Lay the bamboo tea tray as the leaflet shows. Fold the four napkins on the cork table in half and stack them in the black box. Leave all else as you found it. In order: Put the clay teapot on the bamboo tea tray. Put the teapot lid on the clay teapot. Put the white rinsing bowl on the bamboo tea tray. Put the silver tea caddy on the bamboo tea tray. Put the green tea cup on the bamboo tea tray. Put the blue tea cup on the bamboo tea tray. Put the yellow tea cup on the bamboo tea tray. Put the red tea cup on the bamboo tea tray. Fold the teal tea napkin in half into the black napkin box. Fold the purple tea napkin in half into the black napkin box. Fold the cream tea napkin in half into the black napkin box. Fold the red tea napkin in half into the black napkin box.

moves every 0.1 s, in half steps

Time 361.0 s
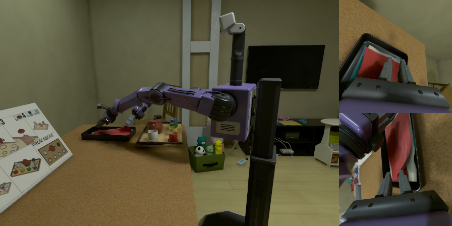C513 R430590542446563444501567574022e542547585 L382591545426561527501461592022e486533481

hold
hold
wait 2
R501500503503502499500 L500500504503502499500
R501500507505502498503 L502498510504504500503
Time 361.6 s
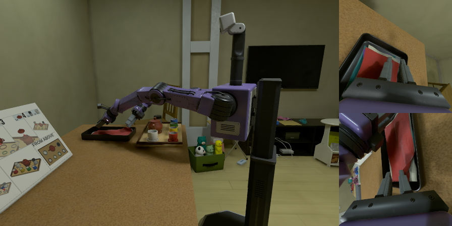C513 R430590542446563444501567574024e542547585 L382591545426561528502461592022e486533481

R503498513511502497500 L501496516
R503494517515502497500 L502494521507504499500
R503490517517504497500 L503488524507504499500
R504486518519504498500 L503482524509504500500
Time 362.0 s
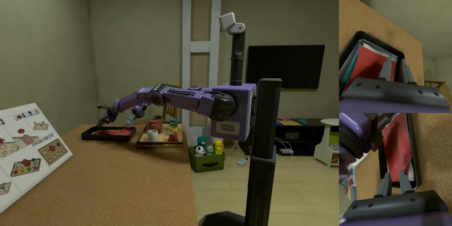C513 R430590544446568450503561579025e542544585 L382590548427561531503458591025e486534481

R503480515519504498500 L505476521507504499500
R504476513521504499500 L505472516507504499500
R507468508519502498500e504464502 L508464511504504500500
R512462504519502498500e503462504 L511458505503504499500
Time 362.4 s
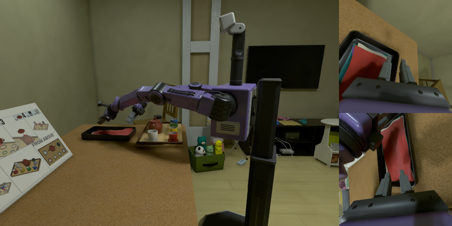C513 R431586546446573458505553585025e543539586 L383585551428560535505455589025e486533481

R513458500518502496500 L513452502501504498500
R513456500517502497500 L513452500499504497500
R513462497513502496500 L513458502
R510470498510500498500 L511468501
